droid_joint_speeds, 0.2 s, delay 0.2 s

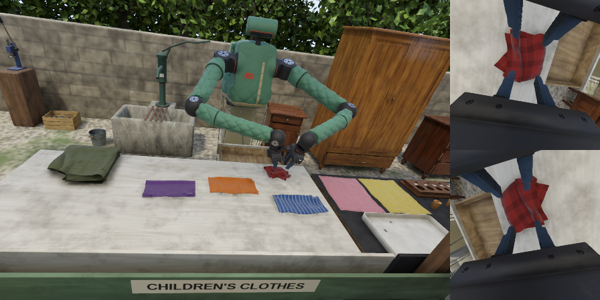R joints 68 23 -84 88 91 -82 -25, 745 66 883, -29 22 -93, 96 0 -29, 41. L joints 69 41 -85 95 94 -82 -37, 739 147 882, -29 -22 -93, -96 0 30, 41. Torso joints 763. Base. Camera 1838 -406 1565, -86 14 -48, 9 99 12

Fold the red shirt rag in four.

[-0.04, 0.18, -0.15, 0.54, -0.70, 0.27, 0.36, 0.59, -0.07, 0.21, -0.11, 0.54, -0.69, 0.41, 0.36, 0.59, 0.000, 0.000, 0.000, 0.00]
